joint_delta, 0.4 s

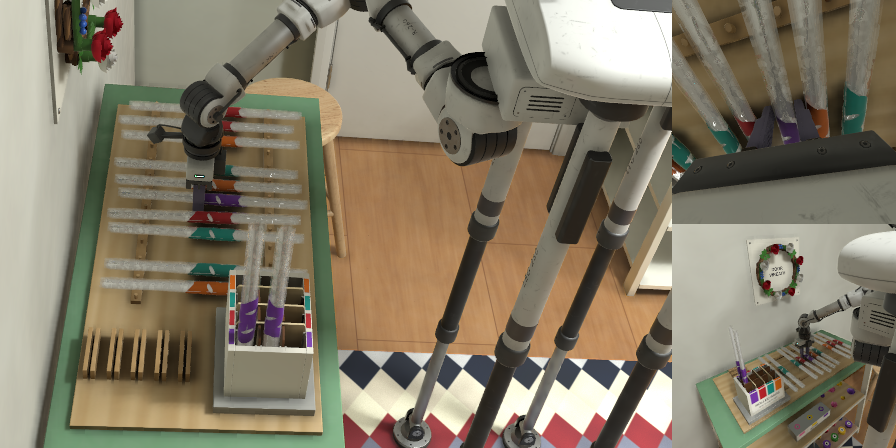R joints 66 105 -116 110 -83 61 40, 684 -136 28, 0 0 -100, -2 -100 0, 29. Torso joints 642. Base. Camera 688 1304 1366, -13 -71 -69, -99 6 13

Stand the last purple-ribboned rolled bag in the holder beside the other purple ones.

R500500500500500500500488 B500500500
